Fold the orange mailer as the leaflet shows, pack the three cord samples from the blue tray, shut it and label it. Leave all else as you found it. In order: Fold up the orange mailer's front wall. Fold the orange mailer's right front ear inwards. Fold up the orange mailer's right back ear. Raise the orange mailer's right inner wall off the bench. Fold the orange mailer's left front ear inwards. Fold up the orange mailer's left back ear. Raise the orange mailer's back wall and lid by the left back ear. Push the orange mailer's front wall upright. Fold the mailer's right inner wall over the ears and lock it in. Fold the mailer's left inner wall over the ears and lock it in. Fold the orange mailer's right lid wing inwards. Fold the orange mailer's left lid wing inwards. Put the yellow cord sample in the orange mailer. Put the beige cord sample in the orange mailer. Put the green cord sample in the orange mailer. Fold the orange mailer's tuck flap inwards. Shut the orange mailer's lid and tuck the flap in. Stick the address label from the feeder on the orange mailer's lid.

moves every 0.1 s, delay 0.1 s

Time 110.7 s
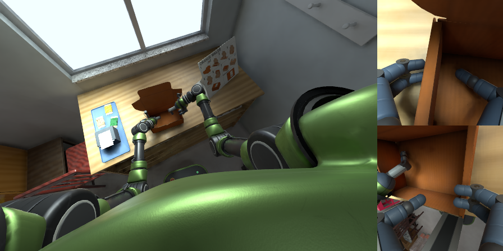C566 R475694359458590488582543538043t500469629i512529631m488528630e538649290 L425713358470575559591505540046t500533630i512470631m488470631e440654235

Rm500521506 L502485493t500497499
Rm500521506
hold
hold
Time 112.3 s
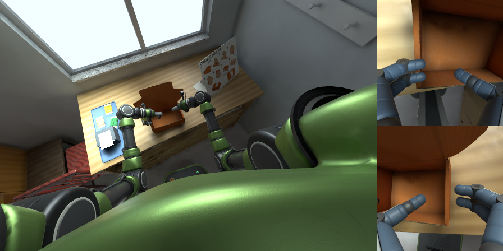C566 R484686369462580546586512549045t500469629i512530631m488531631e545654269 L441695345517598513592480535044t500531630i512470631m488470631e437652248

R510487532524471514500 L501513499
R509487534523469515500 L500515499
R509487535522468515500 L501518499
R507487535521469515500 L501520499
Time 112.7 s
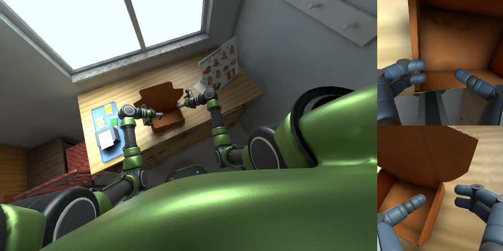C566 R487681380436559549565507576044t500469629i512530631m488530631e545651283 L441697346516598512592481535042t500531630i512472629m488472628e436652249

R499490532515478511500 Lm500496505
R488494525 L502517499501500496500i500497504
R471498510503498502500 L501510498505501484500i500496505m500494508
R459499496501505500500 L499503498510502472500i500495505m500494508
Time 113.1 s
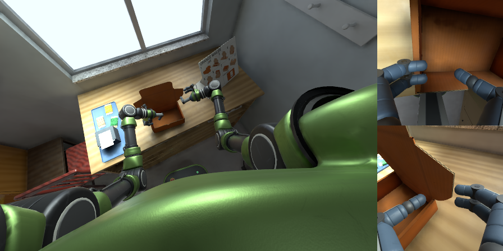C566 R485678390419542540545500589044t500469629i512530631m488530631e544646298 L441698346515598512592481535041t500531630i512472627m488473626e436652249

R464500490500518499500 L499503498510502473500i500495506m500493509
R477500490500530499500 L500506498i500495505
R493500489499536500500 L501509499504501490500i500494505m500492508
R502500486500537501500 Li500493504m500490508
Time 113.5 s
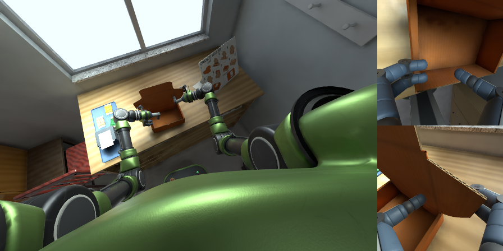C566 R475678388430544556562499578044t500469629i512530631m488530631e542651283 L441695345536591520586459532041t500531630i512473630m488473629e435652248

R503500483500536501500 L503512500m500490507
R500500480500533501500 Li500492503m500489507
R495499478500526501500
R491499476501518501500m500498500 Li500492502m500489506
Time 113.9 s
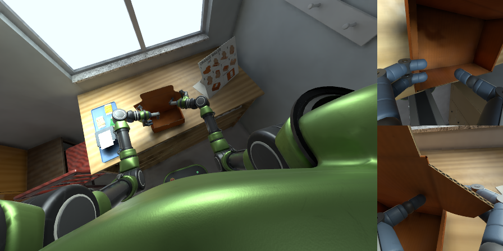C566 R476678384453544577585500552045t500469629i512530631m488531631e544654269 L440695345538591520585458531042t500531630i512472632m488473631e434652248

R485500477501511501500 Lm500489506
R481501479m500495498 Lm500488506
R476500483500499500500m500494497 Li500493501
R474501487500495500500m500493497
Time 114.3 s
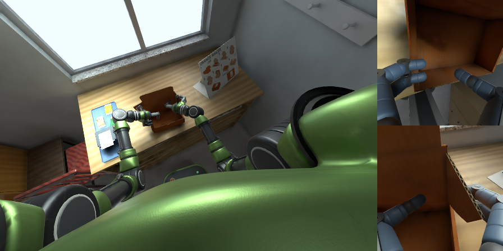C566 R471678377466542584593500537047t500469629i512531631m488533632e547654261 L440694346537591520585458531044t500531630i512470632m488471631e434652249

R472501493500492500500
R471501498500491500500i500495499m500495499 Li500495501
R473501505499491500500i500494498m500497499
R475500510499492500500i500493498m500501500
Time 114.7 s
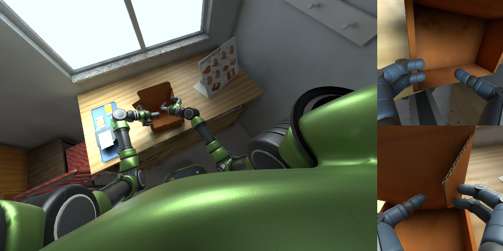C566 R463678374460542581590500545045t500469629i512534631m488527629e545654264 L440694346537591520585458531045t500531630i512469632m488470631e434652249

R478500516i500493499m500503501 Li500496501
R482500518 Li500496501
R488500515 Li500496501
R495501506
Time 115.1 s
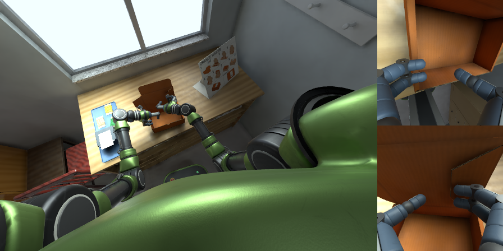C566 R456678378455543578587501549043t500469629i512528630m488529630e541653271 L441694346537591520585458531043t500531630i512470631m488472631e434652249

R506501486500501499500 Li500496501
R518502467500504499500i500500501 Lm500487506
R533503460497506498500i500501501 L502513499502500497500i500496501
R545503464494507497500i500502501
